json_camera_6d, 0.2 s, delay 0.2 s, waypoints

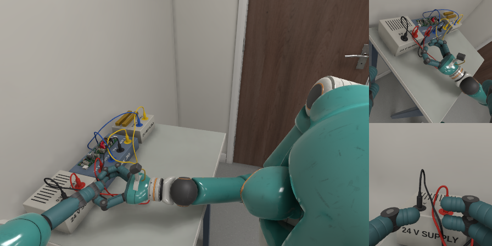R -235 164 620, -100 -5 8, 9 -60 80, 23, tips 0 -21 129, 12 19 131, -12 20 131. L -192 143 346, -7 10 99, 79 -60 12, 126, tips 0 75 145, 12 -74 147, -12 -74 147. Base. Camera 574, -3 -86 -51
{"right": {"position": [-0.235, 0.164, 0.620], "rotation": [-0.002, -0.801, -0.599, 0.092, -0.597, 0.797], "gripper": 0.023, "thumb": [0.000, -0.021, 0.129], "index": [0.012, 0.019, 0.131], "middle": [-0.012, 0.020, 0.131]}, "left": {"position": [-0.192, 0.143, 0.346], "rotation": [-0.605, -0.795, 0.036, 0.793, -0.598, 0.119], "gripper": 0.126, "thumb": [0.000, 0.075, 0.145], "index": [0.012, -0.074, 0.147], "middle": [-0.012, -0.074, 0.147]}, "base": [0.000, 0.000, 0.000]}

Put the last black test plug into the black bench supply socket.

{"right": {"position": [-0.209, 0.150, 0.626], "rotation": [-0.049, -0.784, -0.619, -0.094, -0.613, 0.784], "gripper": 0.023, "thumb": [0.000, -0.021, 0.129], "index": [0.012, 0.020, 0.131], "middle": [-0.012, 0.019, 0.131]}, "left": {"position": [-0.192, 0.143, 0.346], "rotation": [-0.608, -0.793, 0.038, 0.791, -0.601, 0.120], "gripper": 0.126, "thumb": [0.000, 0.075, 0.145], "index": [0.012, -0.074, 0.147], "middle": [-0.012, -0.074, 0.147]}, "base": [-0.001, 0.000, 0.000]}
